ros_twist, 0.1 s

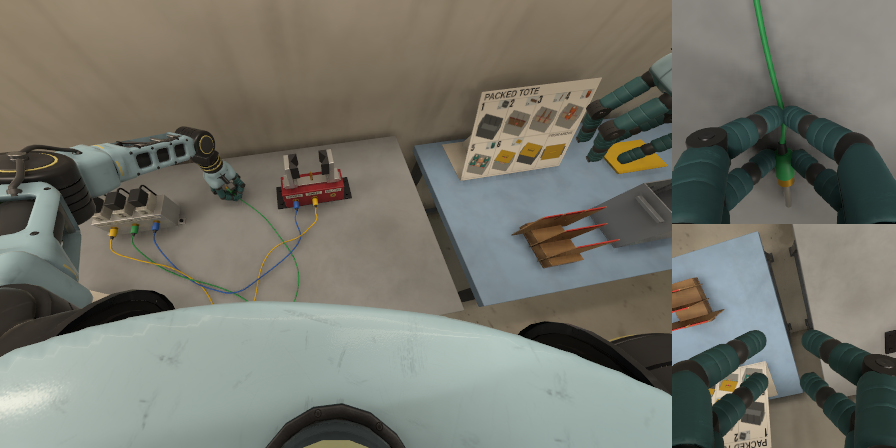R 380 -361 1269, 0 0 -100, 0 100 0, 24, tips 19 -20 131, 19 20 131, -19 20 131, -19 -20 131. L 508 378 865, -3 -4 -100, -74 67 0, 0, tips 18 6 132, 19 -7 132, -19 -13 130, -19 12 130. Base. Camera 114 4 1507, 43 3 -90, 7 -100 0

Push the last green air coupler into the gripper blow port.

right_twist: {linear: {x: 0.000, y: 0.000, z: 0.000}, angular: {x: 0.00, y: 0.00, z: 0.00}}
right_gripper: {position: 0.024}
right_thumb: {thumb_x: 0.000, thumb_y: 0.000, thumb_z: 0.000}
right_index: {index_x: 0.000, index_y: 0.000, index_z: 0.000}
right_middle: {middle_x: 0.000, middle_y: 0.000, middle_z: 0.000}
right_ring: {ring_x: 0.000, ring_y: 0.000, ring_z: 0.000}
left_twist: {linear: {x: -0.002, y: -0.002, z: 0.030}, angular: {x: 0.00, y: 0.00, z: 0.00}}
left_gripper: {position: 0.000}
left_thumb: {thumb_x: 0.000, thumb_y: 0.000, thumb_z: 0.000}
left_index: {index_x: 0.000, index_y: 0.000, index_z: 0.000}
left_middle: {middle_x: 0.000, middle_y: 0.000, middle_z: 0.000}
left_ring: {ring_x: 0.000, ring_y: 0.000, ring_z: 0.000}
cmd_vel: {linear: {x: 0.000, y: 0.000}, angular: {z: 0.00}}
